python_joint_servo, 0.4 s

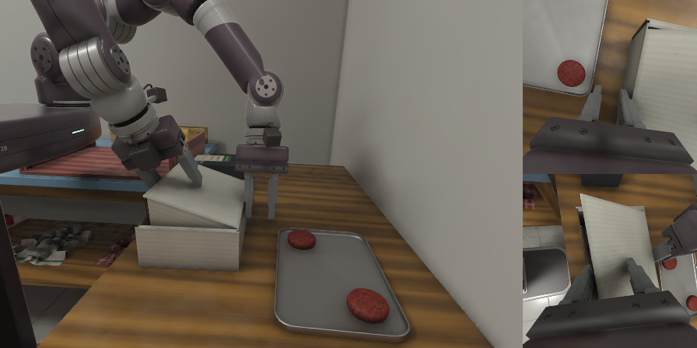R joints -16 0 56 104 102 21 1, 390 -15 105, 28 45 -85, 94 3 33, 60. L joints -15 58 2 79 25 39 87, 539 -1 54, 1 -27 -96, -100 -2 0, 31. Torso joints 675. Base. Camera 567 -494 284, -5 95 -30, 100 7 4
right.servo_j([-0.271, -0.003, 0.981, 1.812, 1.779, 0.375, 0.017])
right.gripper.move(0.060)
left.servo_j([-0.264, 1.013, 0.035, 1.383, 0.430, 0.674, 1.525])
left.gripper.move(0.031)
torso.move(0.675)
base.move(0.000, 0.000, 0.000)

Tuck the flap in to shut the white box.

right.servo_j([-0.269, 0.166, 0.730, 1.909, 1.558, 0.377, 0.247])
right.gripper.move(0.068)
left.servo_j([-0.265, 1.014, 0.035, 1.383, 0.430, 0.674, 1.527])
